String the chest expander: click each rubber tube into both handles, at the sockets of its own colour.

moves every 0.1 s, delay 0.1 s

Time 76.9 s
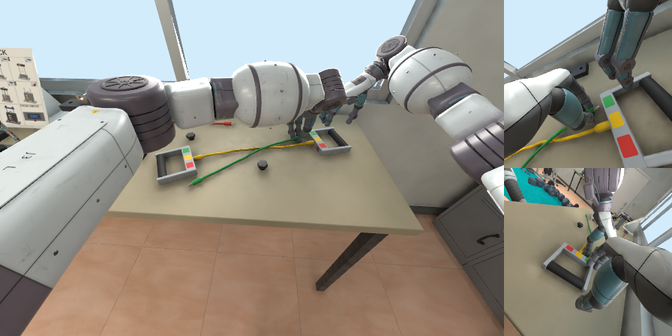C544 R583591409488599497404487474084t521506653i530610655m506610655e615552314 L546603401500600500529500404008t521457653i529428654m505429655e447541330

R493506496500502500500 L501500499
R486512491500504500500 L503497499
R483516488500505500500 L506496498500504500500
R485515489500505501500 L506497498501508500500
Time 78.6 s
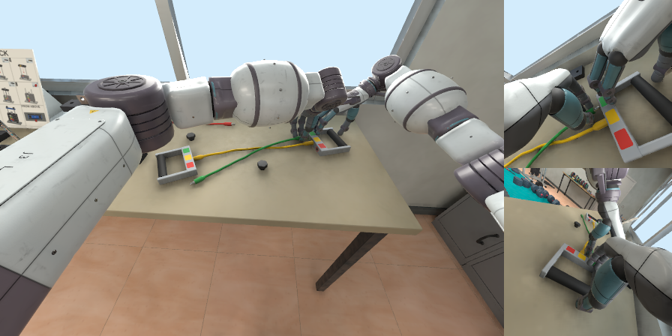C544 R576600405480598497404480481085t521505653i529611654m506610654e620563308 L548602400500600500522500402008t521457653i529429654m505429655e446541331

Ri501497502
hold
Ri502494501m499500499
hold
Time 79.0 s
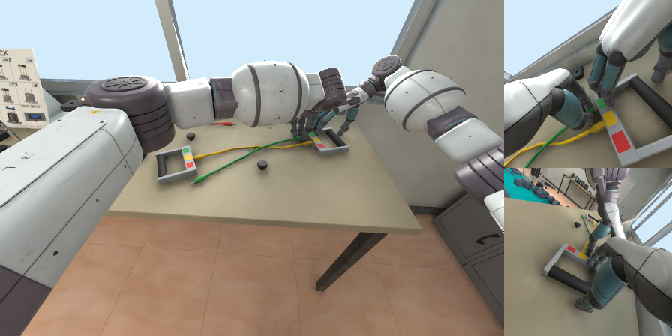C544 R576600405480598496404479481086t521505653i529614655m507610656e620563308 L548603401500600500521500402008t521457653i529429654m505429655e446541331

Ri502493501
Ri502492501
R498524501 L501502503
R498523501i501491502 L502502504500499500500
Ri501491502 L504502504
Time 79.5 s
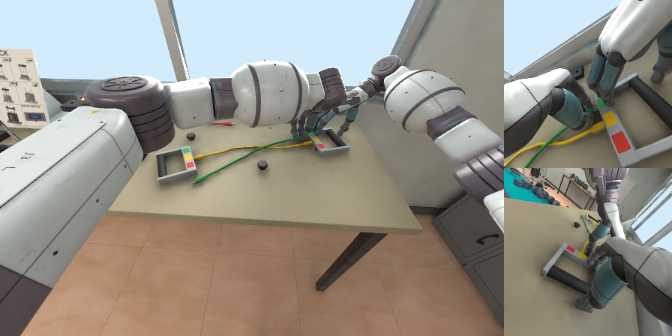C544 R576600405480598496404479481086t521505653i530613654m506610655e620563309 L548603401500600500522500402008t521457653i529429654m505429655e447541331

Ri501490502 L506503504
L507503504500499500500
Ri501490501 L509503503500498499500
L510503503500498499500
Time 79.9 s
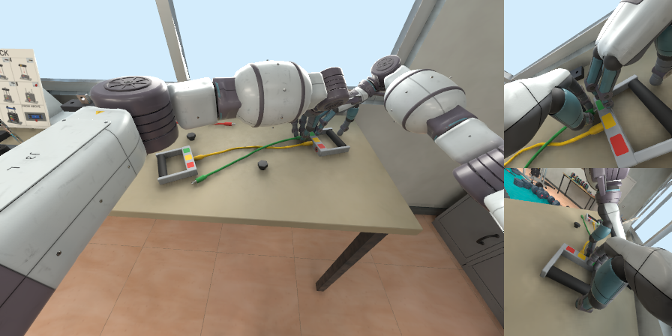C544 R576600405480598496404480481085t521505653i530611655m506610655e620563309 L550602401500600501523501403008t519457653i529430654m505429655e449541331

R499525501 L510503503499498500500e512497500
R499525501 L510503503499497500500
R498525501i501491500 L511503502
L510504502500499500500t507472490i501515494m502513494
